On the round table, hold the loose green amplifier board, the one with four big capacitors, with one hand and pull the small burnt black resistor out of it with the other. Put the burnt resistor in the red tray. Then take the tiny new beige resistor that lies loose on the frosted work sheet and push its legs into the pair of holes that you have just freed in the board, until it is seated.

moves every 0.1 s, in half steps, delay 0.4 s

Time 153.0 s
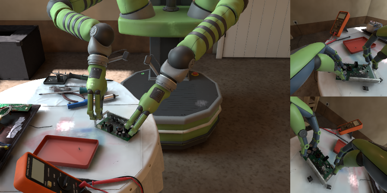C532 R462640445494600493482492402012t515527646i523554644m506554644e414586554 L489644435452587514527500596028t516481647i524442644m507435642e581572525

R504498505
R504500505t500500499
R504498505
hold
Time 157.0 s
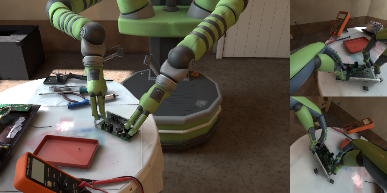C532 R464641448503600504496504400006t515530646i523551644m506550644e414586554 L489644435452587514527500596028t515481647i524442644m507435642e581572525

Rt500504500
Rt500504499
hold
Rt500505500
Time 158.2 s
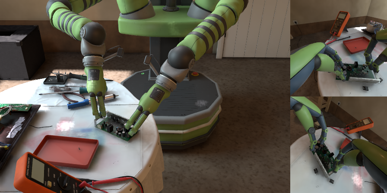C532 R464641448502600504496504400000t515534646i523544644m506544644e414586554 L489644435452587514527500596028t515481647i524442644m507435642e581572525

hold
R501498502
R501494502i498495498
R501490502e503504498
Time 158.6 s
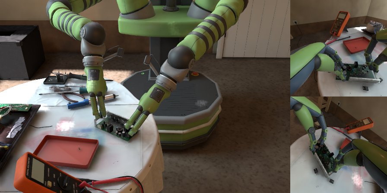C532 R464641448502600504496504400000t515535646i523544644m506545644e414586554 L489644435452587514527500596028t515481647i524442644m507435642e581572525

R500484500m499495498
R501480502
R501478502t501509500
R501482502i499494498
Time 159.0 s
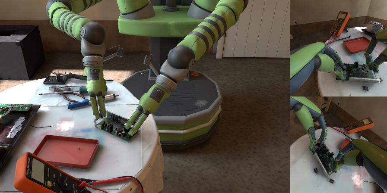C532 R464640448502600504496504400000t515535646i523544644m507545644e414586554 L489644435452587514527500596028t515481647i524442644m507435642e581572525

hold
Rt501509499
hold
hold
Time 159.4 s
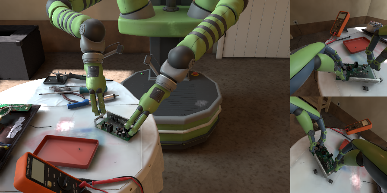C532 R464638448503600504496504400000t515535646i523544644m506544645e413585554 L489644435452587514527500596028t515481647i524442644m507435642e581572525

R501506502
R501514502
R501520502
R500518500
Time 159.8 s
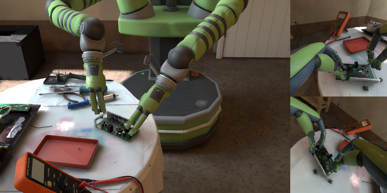C532 R464637448502600504496504400000t515535646i524543644m506544645e413585554 L489644435452587514527500596028t515481647i524442644m507435642e581572525

R502512499
hold
R503502500
R501500502
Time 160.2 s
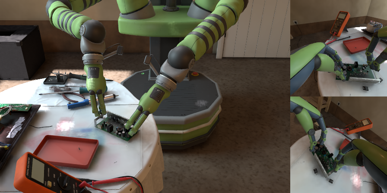C532 R464640448502600504496504400000t515535646i524543644m506544645e413586555 L489644435452587514527500596028t515481647i524442644m507435642e581572525

hold
hold
Rt500505500i499497499m500498499
Rt500499500i500499500m500499500
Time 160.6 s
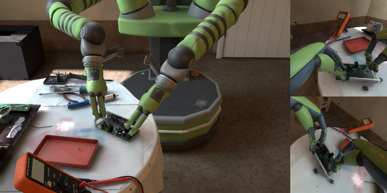C532 R464641448502600504496504400000t515535646i524543644m506544644e414586554 L489644435452587514527500596028t515481647i524442644m507435642e581572525

Ri500501500m500501500
Rt500498500i500502500m500502500
Rt500498500i500503499m500503500
Rt500497500i500503499m500504500
Rt500491501i500509500m500509500
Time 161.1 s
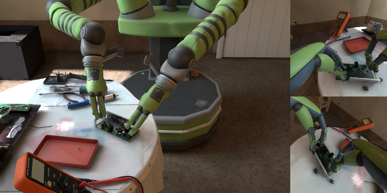C532 R464641448502600504496504400000t515534646i524544645m506544644e414586554 L489644435452587514527500596028t515481647i524442644m507435642e581572525

Rt500489501i499508500m500509500
Rt500490501m500508500
Rt500493500m500503500
Rt501499500m500499500
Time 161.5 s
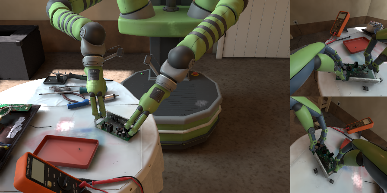C532 R464641448502600504496504400000t515533646i524547644m506547644e414586554 L489644435452587514527500596028t515481647i524442644m507435642e581572525

Rt501502500i500499500
Rt501507500i500496499m500498499
Rt501510500i499495498m500498499
Ri499495498
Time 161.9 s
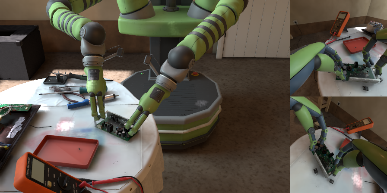C532 R464641448502600504496504400018t514522647i523555644m506556644e414586554 L489644435452587514527500596028t515481647i524442644m507435642e581572525

Rt501509500m500498499
Rt500501500i501504502m500501501
Rt500498500m500502501
hold
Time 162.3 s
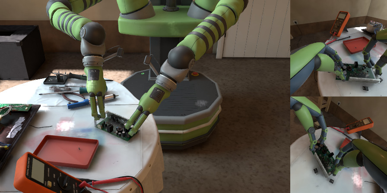C532 R464641448502600504496504400010t515527647i522550642m506553643e414586555 L489644435452587514527500596028t515481647i524442644m507435642e581572525

R501496502
R501492502
R500484497
R498480491
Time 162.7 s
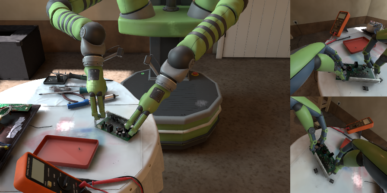C532 R464641448502600504496504400010t515529647i523553644m506554643e414586554 L489644435452587514527500596028t515481647i524442644m507435642e581572525

R495480486e510498493
R494488485
R497494490
hold
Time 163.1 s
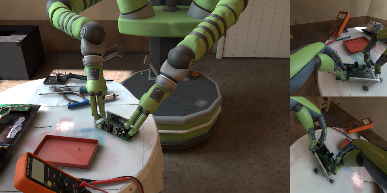C532 R464640448502600504496504400011t515528647i523554644m506554644e414585554 L489644435452587514527500596028t515481647i524442644m507435642e581572525

hold
hold
R502502499
R503506498
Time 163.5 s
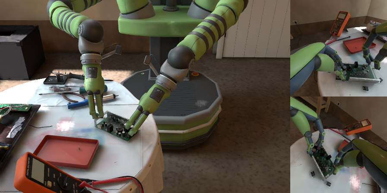C532 R463638445503600504496504400011t515528647i523554644m506554644e415585553 L489644435452587514527500596028t515481647i524442644m507435642e581572525

R503508498
R502506499 Lt503473499
R500504500
hold
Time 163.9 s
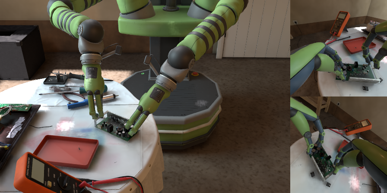C532 R463638445503600504496504400011t515528647i523554644m506554644e415585553 L489644435452587514527500596028t515481647i524442644m507435642e581572525

R500502500
hold
R499500498
R499498498
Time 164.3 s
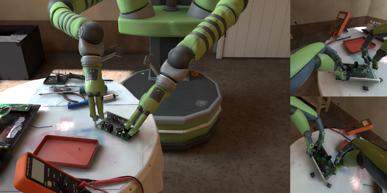C532 R463640445502600504496504400011t515528647i523554644m506554644e416586553 L489644435452587514527500596028t516481647i524442644m507435642e581572525

R496498498
Rt500501500
hold
hold
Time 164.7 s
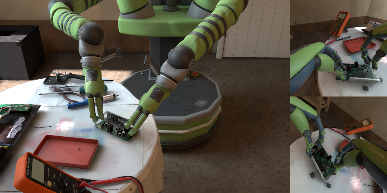C532 R463640444502600504496504400011t515528647i523554644m506554644e416586553 L489644435452587514527500596028t516481647i524442644m507435642e581572525

hold
R500500500
hold
R500500497t500500499
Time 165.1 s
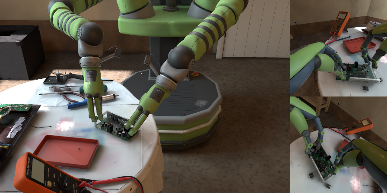C532 R462640444502600504496504400011t515528647i523554644m506554644e416586553 L489644435452587514527500596028t516481647i524442644m507435642e581572525

hold
hold
R500498500
hold
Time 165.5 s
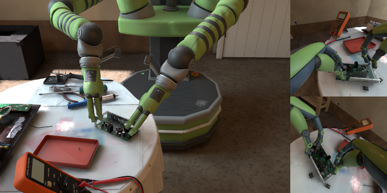C532 R462640444502600504496504400011t515528647i523554644m506554644e416586553 L489644435452587514527500596028t516481647i524442644m507435642e581572525

R499498498
Rt499497500
R500498500
hold
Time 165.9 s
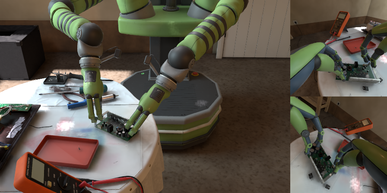C532 R462640444502600504496504400009t515530646i523554644m506554644e416586552 L489644435452587514527500596028t516481647i524442644m507435642e581572525

hold
Rt500499500
R501496502
R501494504
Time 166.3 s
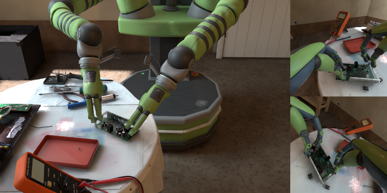C532 R462640443502600504496504400011t515528646i523554644m506554644e416585552 L489644435452587514527500596028t516481647i524442644m507435642e581572525

R502496506
R502498506
R502502503
hold
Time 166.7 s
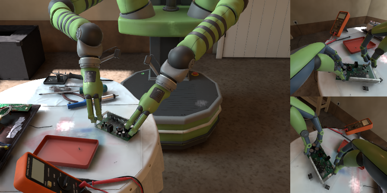C532 R462640443502600504496504400011t515528646i523554644m506554644e416585552 L489644435452587514527500596028t516481647i524442644m507435642e581572525

R501502502
hold
Rt501500500
hold
